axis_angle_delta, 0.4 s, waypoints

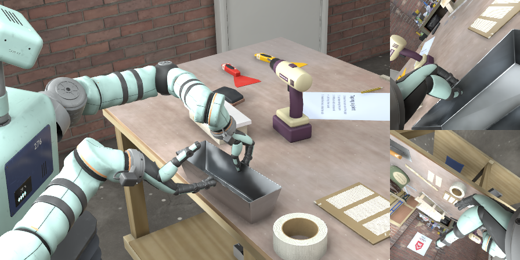R 515 -64 289, 84 47 27, 16 28 -95, 81, tips 13 -9 104, 18 87 105, 3 87 105. L 505 298 67, -7 -9 -99, -62 -77 12, 0, tips 13 -34 104, 19 -44 105, 4 -44 105. Camera 777 -922 823, -27 85 -46, 96 26 -7

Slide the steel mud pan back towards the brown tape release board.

right position: 0.1 0.1 0.0; rotation: -0.85 0.53 -0.06 0.1; thumb: 0.0 0.0 0.1; index: 0.0 0.0 0.0; middle: 0.0 0.0 0.0
left position: 2.2 1.8 0.0; rotation: 0.14 -0.99 -0.04 0.1; thumb: 0.1 -1.8 -0.8; index: -0.2 1.2 -0.6; middle: 0.0 0.6 -0.3
